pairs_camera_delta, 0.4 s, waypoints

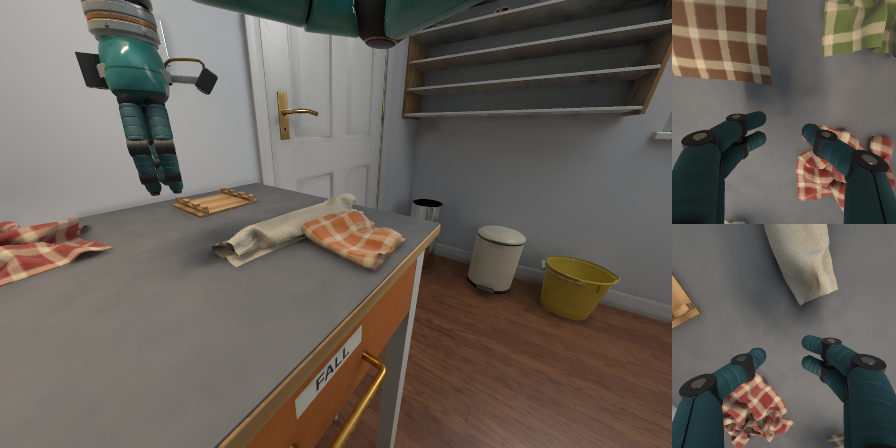R -227 -61 317, 0 93 38, 52 32 -79, 36, tips 0 -27 145, 12 26 147, -12 26 146. L -442 32 131, 0 93 38, -79 -23 57, 36, tips 0 27 145, 12 -26 147, -12 -26 147. Base. Head -52 22. Camera 350, 0 -93 -38

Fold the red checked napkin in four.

R: position x=-52 y=+10 z=-1 rotation rx=-0.2 ry=-10.5 rz=-4.1 grip=+1 thumb thumb_x=+0 thumb_y=+0 thumb_z=+0 index index_x=+0 index_y=+0 index_z=-1 middle middle_x=+0 middle_y=+0 middle_z=+0 | L: position x=+1 y=-6 z=+29 rotation rx=+0.2 ry=+0.4 rz=+0.3 grip=-1 thumb thumb_x=+0 thumb_y=+0 thumb_z=+0 index index_x=+0 index_y=-1 index_z=+0 middle middle_x=+0 middle_y=+0 middle_z=+0 | base forward=+0 left=+0 turn_left=+0.0 | head pan=+0.5 tilt=+0.1
